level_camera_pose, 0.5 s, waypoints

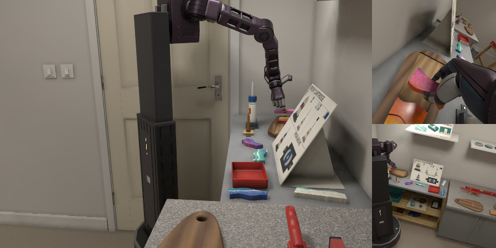R 474 384 1664, 27 96 -4, -25 3 -97, 15, tips 13 20 104, 13 57 105, 6 38 53, -8 36 47, -18 35 43. Base. Camera 1330, -1 26 97, 100 3 0
R618596666527596496475503403015t500500500i500500500m500500500r500500500l500500500 B500500500

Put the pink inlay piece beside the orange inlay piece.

R621601662530596498495500400001t502514497i502486496l501499501
